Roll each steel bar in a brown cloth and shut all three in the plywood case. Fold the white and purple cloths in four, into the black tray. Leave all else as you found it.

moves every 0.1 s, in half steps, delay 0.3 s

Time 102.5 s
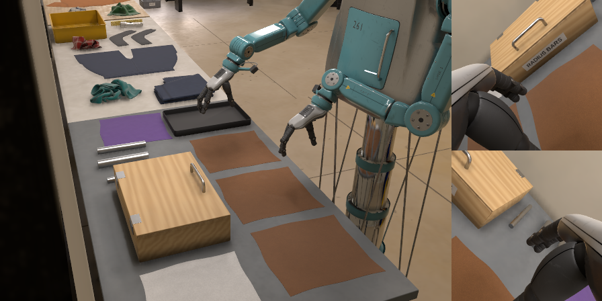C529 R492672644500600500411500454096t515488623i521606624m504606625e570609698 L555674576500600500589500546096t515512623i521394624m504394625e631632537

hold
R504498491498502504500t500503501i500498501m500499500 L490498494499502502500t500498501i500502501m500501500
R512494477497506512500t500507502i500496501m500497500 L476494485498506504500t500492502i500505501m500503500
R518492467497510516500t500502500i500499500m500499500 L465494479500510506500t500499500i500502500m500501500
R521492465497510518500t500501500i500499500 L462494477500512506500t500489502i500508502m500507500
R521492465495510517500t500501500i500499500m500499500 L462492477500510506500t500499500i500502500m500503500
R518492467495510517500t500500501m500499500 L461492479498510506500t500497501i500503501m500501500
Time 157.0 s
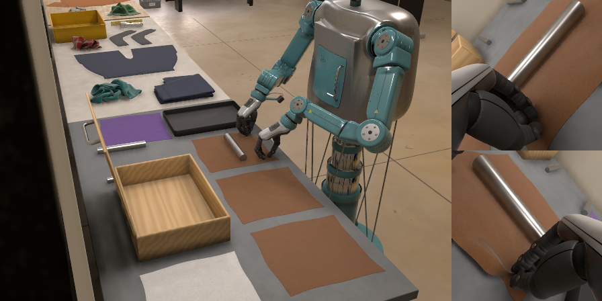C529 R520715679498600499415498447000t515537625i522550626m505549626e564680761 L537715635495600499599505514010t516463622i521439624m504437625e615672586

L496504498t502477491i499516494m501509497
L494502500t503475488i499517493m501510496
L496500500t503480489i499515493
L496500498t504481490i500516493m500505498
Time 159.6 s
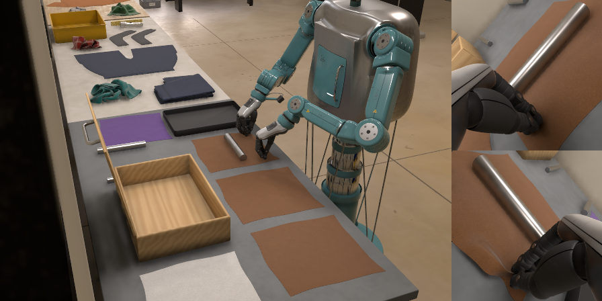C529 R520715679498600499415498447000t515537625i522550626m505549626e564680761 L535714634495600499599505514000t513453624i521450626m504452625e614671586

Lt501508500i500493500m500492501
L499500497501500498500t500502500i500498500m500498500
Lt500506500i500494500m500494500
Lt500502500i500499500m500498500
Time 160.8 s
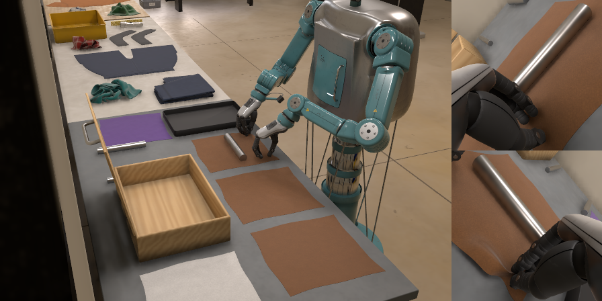C529 R520715679498600499415498447000t515537625i522550626m505549626e564680761 L535713633497600500599503514019t515470624i521436626m504436626e614670585

L498502499t500513500i500487500m500487500
L500504500
L500506500
L500508500
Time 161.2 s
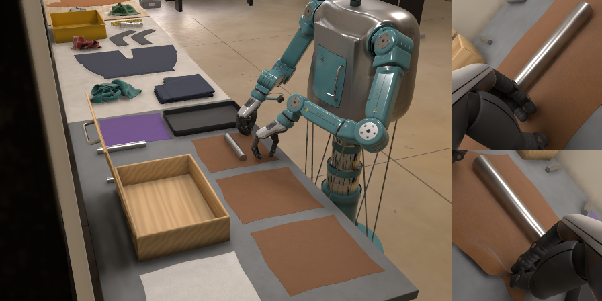C529 R520715679498600499415498447000t515537625i522550626m505549626e564680761 L535713633498600499599502514037t515479625i521427626m504427626e613670585

L500508500
L500508500
hold
Lt501500500
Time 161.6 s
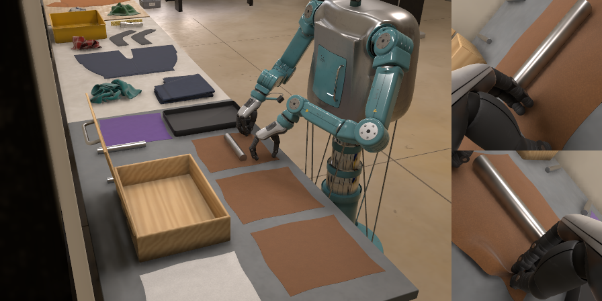C529 R520715679498600499415498447000t515537625i522550626m505549626e564680761 L535714633498600499599502514050t515486624i521420626m504420626e613671586

L500506500
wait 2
Lt501497500i500502500m500502500
Lt501493499i500505499m500503499
Lt501490499i500506499m500503499
Lm500503499
Lt500504501i500497501m500499501
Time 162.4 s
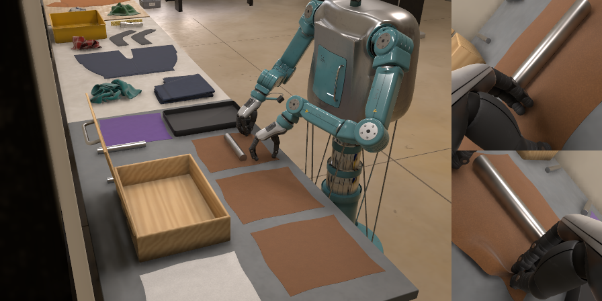C529 R520715679498600499415498447000t515537625i522550626m505549626e564680761 L535715633498600499599502514050t514486624i521421626m504421626e613671586

Li500496501m500498501
Li500498500m500499500
L500506500t501506501
Lm500501500
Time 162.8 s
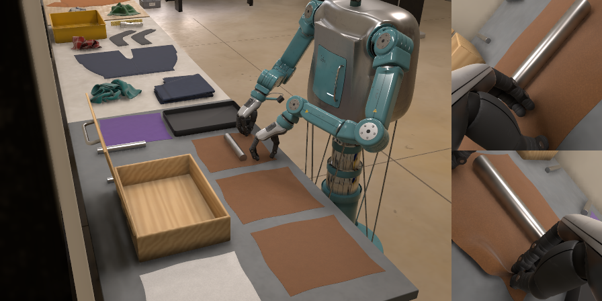C529 R520715679498600499415498447000t515537625i522550626m505549626e564680761 L535715633498600499599502514039t515479623i521425625m504424625e613671586

L501506498
L501506498t501500500i500502500m500502500
Lt501495500m500501500
Lt500498500m500501500
Lt500495500i500502500m500502500
L498506499t500499500i500500501m500501500
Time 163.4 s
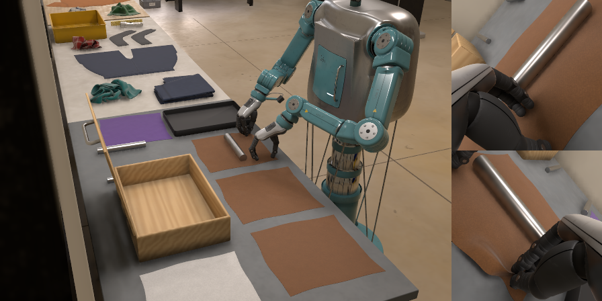C529 R520715679498600499415498447000t515537625i522550626m505549626e564680761 L534715633498600500599502514045t515484625i521424625m504424625e613671586

Li500499500
Li500499500
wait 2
Lt500497500i500501500m500501500
Lt501493499i500504500m500502500
Lt500497500i500501500m500501500
L499506497t501493499i500504499m500502499
Lt500499500i500501500m500501500
